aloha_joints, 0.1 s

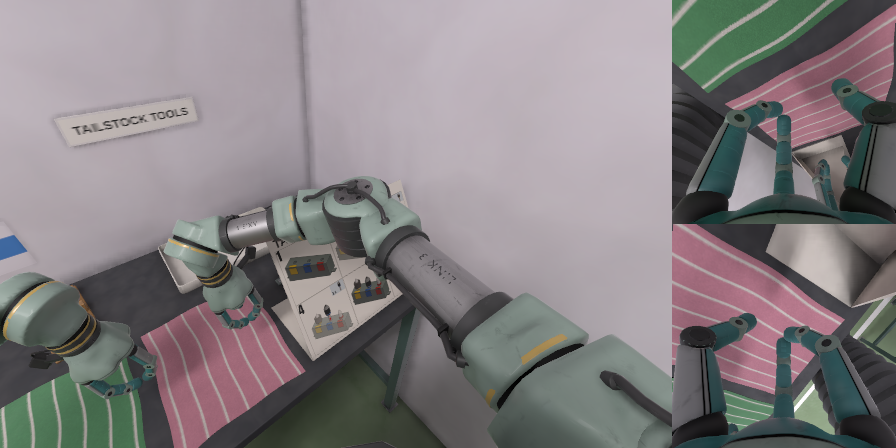R joints 89 2 -107 69 -122 98 23, 556 -11 110, 5 -18 -98, -97 -26 0, 24, tips 0 -43 146, 7 4 147, -8 4 147. L joints 89 44 -107 102 -112 74 53, 501 191 110, 5 -18 -98, 96 26 0, 42, tips 0 66 147, 9 -5 147, -9 -5 147. Torso joints 476. Base. Camera 108 -32 666, 74 -31 -60, -39 -92 0
[1.556, 0.759, -1.865, 1.788, -1.954, 1.286, 0.931, 0.29, 0.000, 0.066, 0.147, 0.009, -0.005, 0.147, -0.009, -0.005, 0.147, 1.546, 0.039, -1.875, 1.212, -2.131, 1.715, 0.404, 0.17, 0.000, -0.043, 0.146, 0.007, 0.004, 0.147, -0.008, 0.004, 0.147, 0.476, 0.000, 0.000, 0.000]

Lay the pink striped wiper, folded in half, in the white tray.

[1.556, 0.759, -1.865, 1.788, -1.954, 1.286, 0.931, 0.32, 0.000, 0.073, 0.147, 0.009, -0.004, 0.147, -0.008, -0.005, 0.147, 1.546, 0.039, -1.875, 1.212, -2.131, 1.715, 0.404, 0.16, 0.000, -0.043, 0.147, 0.007, 0.004, 0.146, -0.007, 0.004, 0.147, 0.476, 0.000, 0.000, 0.000]
